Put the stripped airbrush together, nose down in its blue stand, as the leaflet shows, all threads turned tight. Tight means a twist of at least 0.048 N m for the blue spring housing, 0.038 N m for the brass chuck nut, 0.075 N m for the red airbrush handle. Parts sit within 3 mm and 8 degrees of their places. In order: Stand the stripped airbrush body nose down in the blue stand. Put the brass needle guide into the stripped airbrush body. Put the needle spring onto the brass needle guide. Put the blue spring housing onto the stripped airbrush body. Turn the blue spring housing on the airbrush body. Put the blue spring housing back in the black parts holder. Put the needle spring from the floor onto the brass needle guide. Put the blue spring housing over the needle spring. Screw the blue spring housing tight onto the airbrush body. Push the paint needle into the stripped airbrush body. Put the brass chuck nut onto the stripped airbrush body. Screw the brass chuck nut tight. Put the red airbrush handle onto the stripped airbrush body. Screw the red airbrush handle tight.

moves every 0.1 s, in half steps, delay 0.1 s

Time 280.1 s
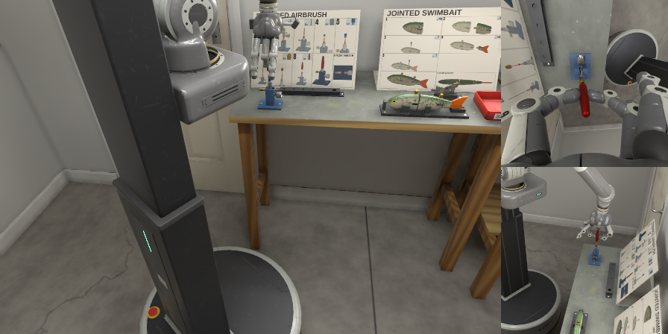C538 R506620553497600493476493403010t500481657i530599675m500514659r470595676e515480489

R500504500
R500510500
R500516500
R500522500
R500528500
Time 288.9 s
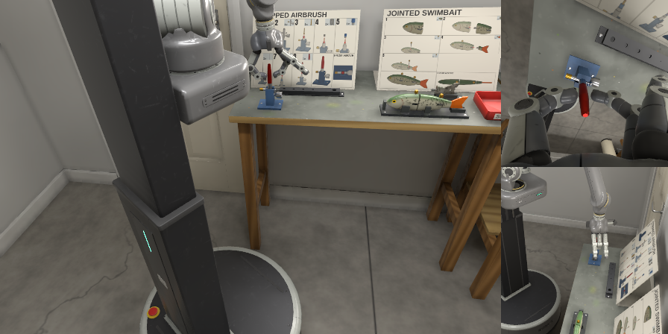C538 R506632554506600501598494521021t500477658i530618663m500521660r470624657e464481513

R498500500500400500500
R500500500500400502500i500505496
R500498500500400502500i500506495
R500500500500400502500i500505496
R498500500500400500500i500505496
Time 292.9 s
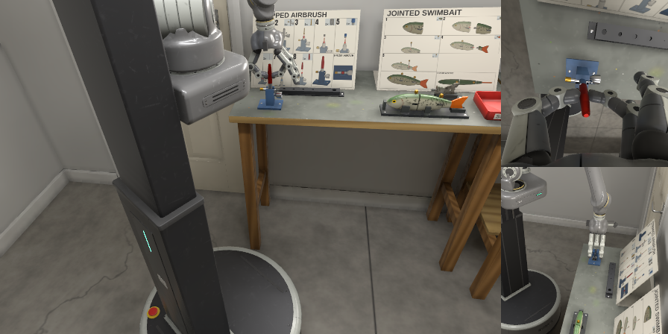C538 R506632553505600499597495478009t500482657i530595676m500515659r470595676e458484515

R500500500500606498500
R500500498500606500500
R500500498500606500500
R498500500500604500500
R498500500500606500500
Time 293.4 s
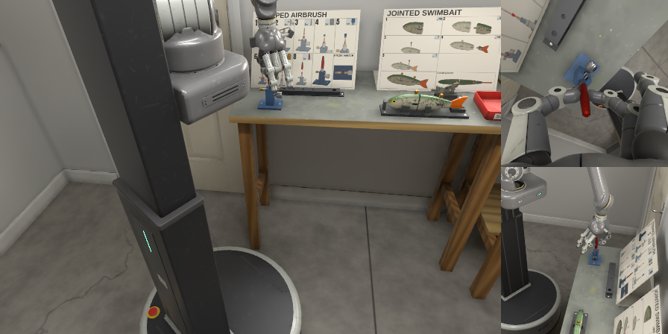C538 R506632553502600494531494405009t500482657i530595676m500515659r470595676e444494521

R500500500500606500500
R500500500498606500500
R500500500498606500500
R498500500500606500500
R498500500500606500500
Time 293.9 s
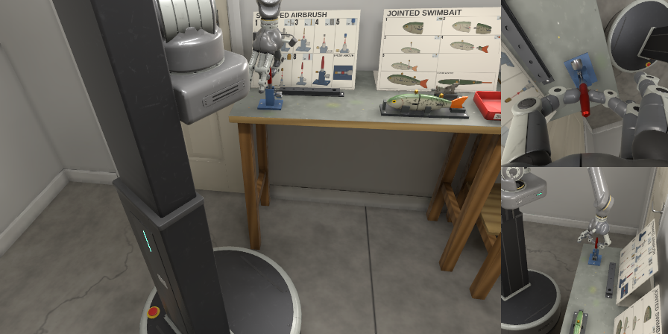C538 R506632553496600495434494425009t500482657i530595676m500515659r470595676e436505524

R500500500500598500500
R500500500500558500500
R500500500500518500500
hold
hold
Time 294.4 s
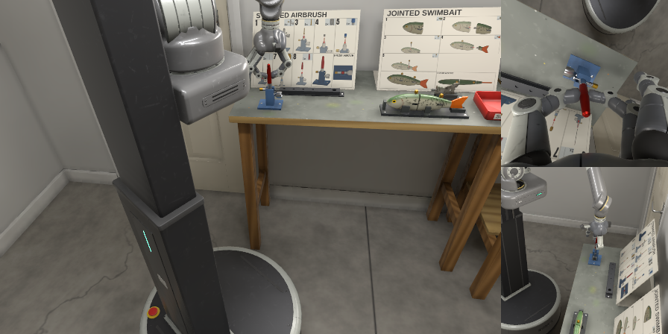C538 R505632554494600499402494483009t500482657i530595676m500515659r470595676e431511525

hold
Rt500506497m500490495
Rt500502499m500496499
Rt500499500m500501500
Rt500498500m500502500
Rt500497500m500503500
Rt500496500m500503500
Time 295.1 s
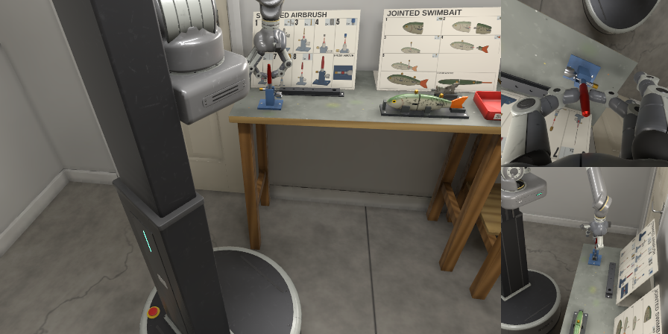C538 R505632554494600499402494482014t500480658i530595676m500517660r470595676e431511525

hold
Rt500498500i500510495m500502500r500510495
Ri500519489r500517491
Ri500520488m500501500r500519489
R500500500500494500500i500518488m500501500r500516489
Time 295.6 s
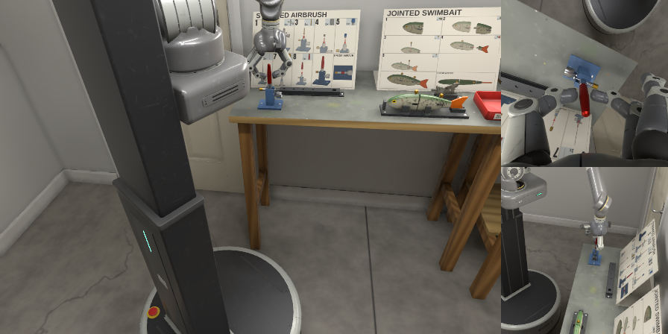C538 R505632554494600499402494482020t500477657i530608669m500520660r470607670e431511525

R500500498500456500500i500511492r500511491
R500498498500414500500i500508494r500509492
R500498500500396500500r500506494
R500500500500392500500r500504497
R500500500500394500500i500501499r500502498
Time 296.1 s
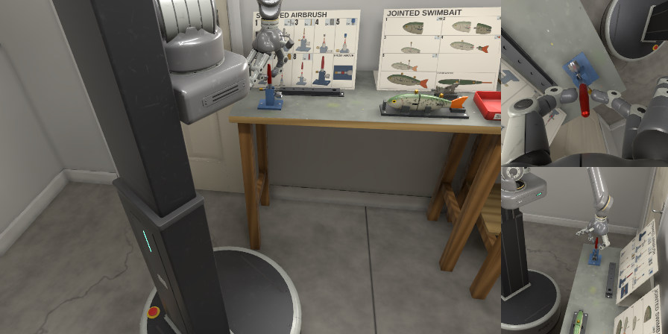C538 R505632553496600495433494426021t500477658i530624658m500521660r470623658e435505524

R502498498500396500500
R502498498500394500500e524468490
R502500498500394500500
R500500500500394500500r500501500
R502500500500394500500
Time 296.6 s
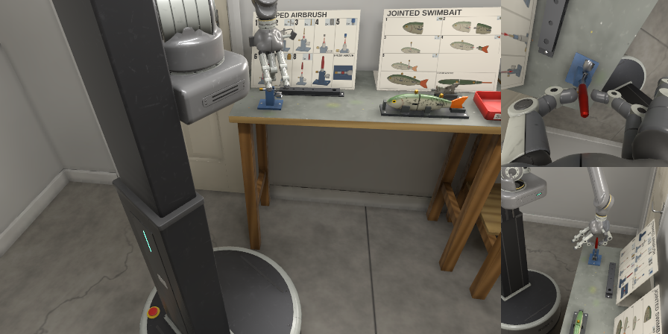C538 R506632553502600494529494404021t500476658i530624657m500521660r470624657e443495521

R502498500500396500500
R500498500500396500500
R500500502500394500500
R500500502500394500500
R500500500500394502500
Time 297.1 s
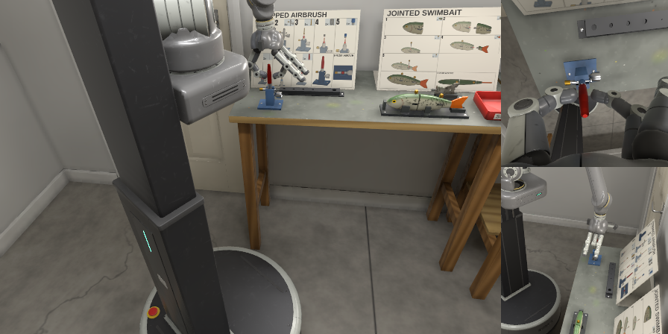C538 R506632554506600498597494476021t500476658i530624657m500521660r470625657e455485516

R500498500500396502500
R500498500500396500500
R500500500500396500500
R500500500500394502500
R500500500500394502500
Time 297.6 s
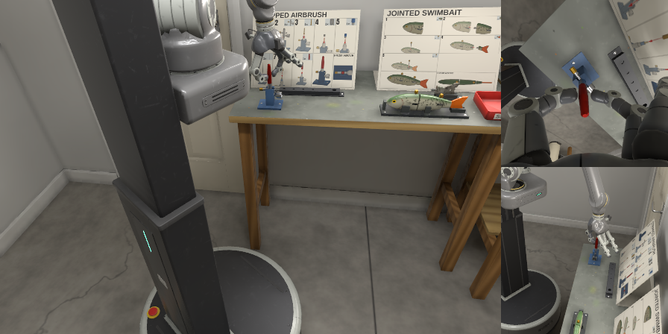C538 R506632554505600504571494571021t500476658i530624657m500521660r470625657e472479510

R500498500500396500500
R498500500500396500500
R498500500500396502500
R500500500500396502500
R500500500500394502500e551506482
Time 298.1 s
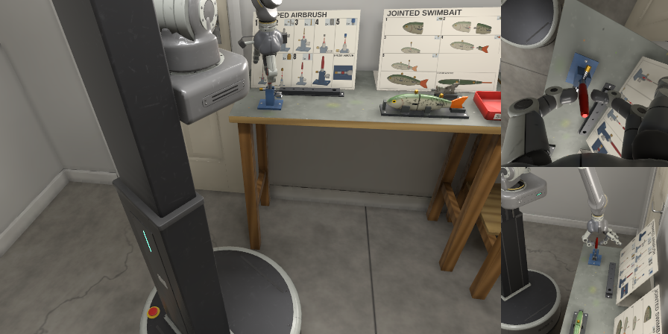C538 R506632554499600506476494597021t500476658i530624657m500521660r470625657e488477504

R498500498500394502500
R498500498500396500500
R502500498500396500500
R500500498500396502500
R500500500500402502500t500504500m500496500
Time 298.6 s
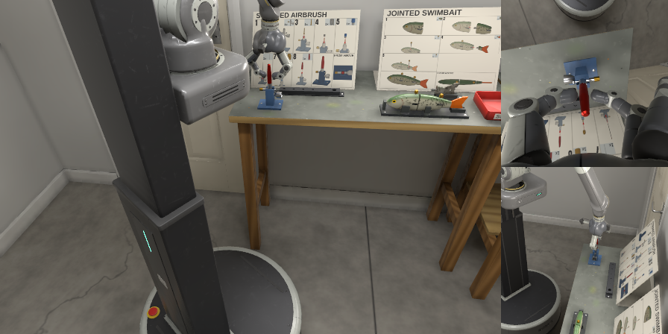C538 R505632554495600502404494529021t500476658i530624657m500521660r470625657e502480499

R500500500500440500500t500505500m500495500
Rm500495500
Rt500504500m500495500
Rt500501499m500496498
R500500500500500500500t500506496i500495504m500487493r500497503
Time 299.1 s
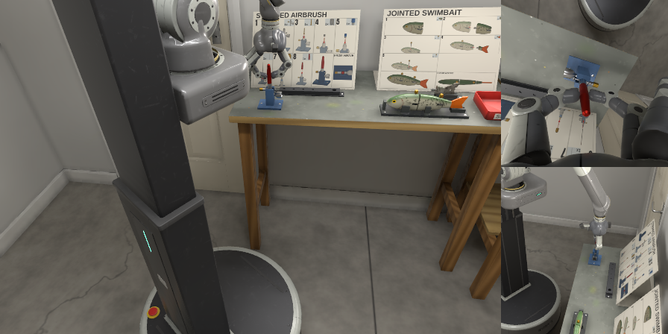C538 R505632554494600499400494492012t500481658i530624657m500516661r470625657e507482498

Rt500512492i500493506m500479486r500493506
R500500500t500514492i500492506m500477485r500491508
R500500500500508500500t500515492i500492506m500476485r500492506
R500498500500546500500t500515492i500492506r500492506
R500498500500586500500i500492505r500493505
